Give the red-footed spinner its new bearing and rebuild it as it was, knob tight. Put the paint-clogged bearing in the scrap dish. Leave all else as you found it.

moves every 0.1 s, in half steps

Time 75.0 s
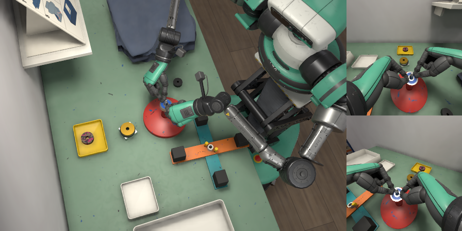C565 R508810415531581450416499446000t515542624i517550625m506545563r490543556l478542551e531768536 L515809407467580550584501554000t516459624i517450625m506455563r490457556l478458551e616793343

R499530498500500498500 L497528497
R499530498 L495530497
R499530498 L495530497
R497530497 L497530497
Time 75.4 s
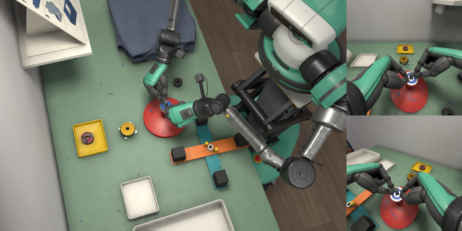C565 R508812415532580450416499446000t515542624i517550625m506545563r490543556l478542551e531769536 L515812407467580550584501554000t516459624i517450625m506455563r490457556l478458551e616795343

R497528497 L496528499
R499528498 L497528497
R499528498 L495530497
R499530498 L495530497t502473487
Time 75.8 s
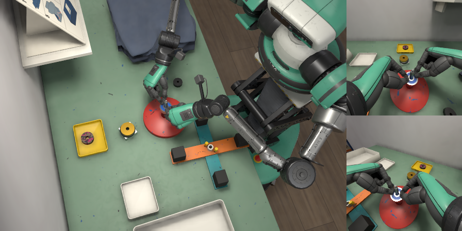C565 R508815415532580450416499446000t515542624i517550625m506545563r490543556l478542551e531770536 L515814407467580550584501554000t516459624i517450625m506455563r490457556l478458551e617796344

R497530497 L496530499
R497530497 L496530499
R499530498 L495530497
R499528498 L495528497
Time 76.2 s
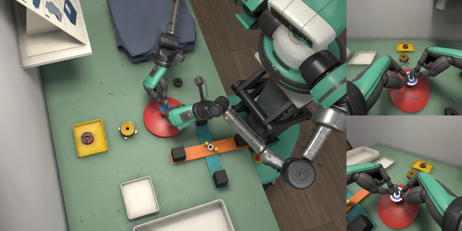C565 R508817415532580450416499446000t515542624i517550625m506545563r490543556l478542551e531770535 L515817407467580550584501554000t516459624i517450625m506455563r490457556l478458551e617797344

R499528498 L497530497
R499530498 L497530497
R499530498 L495530497
R499530498 L495530497
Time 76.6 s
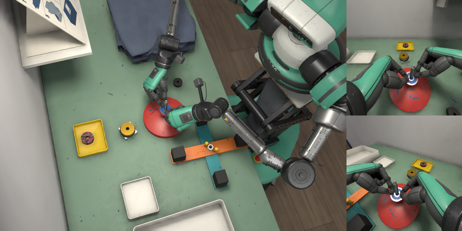C565 R508820415532580450416499446000t515542624i517550625m506545563r490543556l478542551e531771535 L515819407467580550584501554000t516459624i517450625m506455563r490457556l478458551e618798344

R499530498 L496530499
R497530497 L497530497
R499528498 L497530497
R499530498 L495530497e502504500
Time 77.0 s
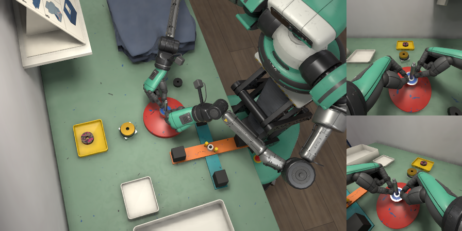C565 R508822415532580450416499446000t515542624i517550625m506545563r490543556l478542551e530772535 L515822407467580550584501554000t516459624i517450625m506455563r490457556l478458551e619799345

R499530496 L495530497e501502502
R499528498 L497530497e501506502
R499530498 L497530497
R497530497 L497532497
